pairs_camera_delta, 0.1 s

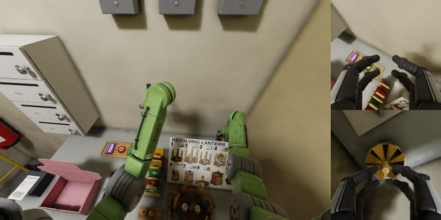R 420 207 875, 8 64 76, -86 -34 38, 30, tips 18 -23 146, 18 23 147, -18 23 147, -18 -23 147. L -76 -5 632, -25 17 95, 92 -26 29, 25, tips 19 21 147, 18 -21 147, -18 -21 147, -18 21 146. Base. Camera 840, 0 -74 -67

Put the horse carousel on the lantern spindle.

R: position x=+0 y=+1 z=+2 rotation rx=+0.1 ry=+0.0 rz=+0.0 grip=+1 thumb thumb_x=+0 thumb_y=+0 thumb_z=+0 index index_x=+0 index_y=+0 index_z=+0 middle middle_x=+0 middle_y=+0 middle_z=+0 ring ring_x=+0 ring_y=+0 ring_z=+0 | L: position x=+0 y=+0 z=+0 grip=-1 thumb thumb_x=+0 thumb_y=+0 thumb_z=+0 index index_x=+0 index_y=+0 index_z=+0 middle middle_x=+0 middle_y=+0 middle_z=+0 ring ring_x=+0 ring_y=+0 ring_z=+0 | base forward=+0 left=+0 turn_left=+0.0
